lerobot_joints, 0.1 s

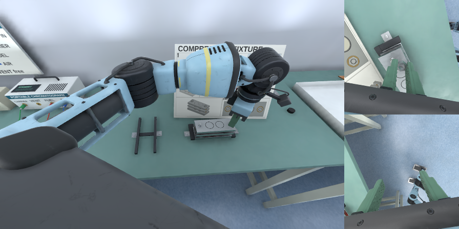R joints 120 85 -76 133 101 -101 -70, 343 -374 171, 1 0 -100, -87 -49 0, 68. L joints 111 0 -79 70 -99 98 148, 536 -48 100, -1 0 -100, -98 17 1, 16. Torso joints 393. Base. Head 25 50. Camera 189 32 472, 59 27 -76, 42 -91 0
{"right_j1.pos": 119.6, "right_j2.pos": 85.1, "right_j3.pos": -75.7, "right_j4.pos": 133.3, "right_j5.pos": 100.6, "right_j6.pos": -101.4, "right_j7.pos": -70.0, "right_grip.pos": 62, "left_j1.pos": 111.4, "left_j2.pos": 0.4, "left_j3.pos": -79.3, "left_j4.pos": 69.9, "left_j5.pos": -99.3, "left_j6.pos": 98.0, "left_j7.pos": 148.3, "left_grip.pos": 15, "t1.pos": 392.7, "forward.pos": 0.0, "left.pos": 0.0, "turn_left.pos": 0.0, "pan.pos": 24.7, "tilt.pos": 49.8}

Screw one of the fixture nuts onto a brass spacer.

{"right_j1.pos": 119.6, "right_j2.pos": 85.1, "right_j3.pos": -75.7, "right_j4.pos": 133.3, "right_j5.pos": 100.7, "right_j6.pos": -101.3, "right_j7.pos": -70.0, "right_grip.pos": 62, "left_j1.pos": 111.5, "left_j2.pos": -2.2, "left_j3.pos": -79.6, "left_j4.pos": 64.2, "left_j5.pos": -100.5, "left_j6.pos": 96.4, "left_j7.pos": 148.5, "left_grip.pos": 0, "t1.pos": 392.7, "forward.pos": 0.0, "left.pos": 0.1, "turn_left.pos": 0.0, "pan.pos": 24.6, "tilt.pos": 49.8}
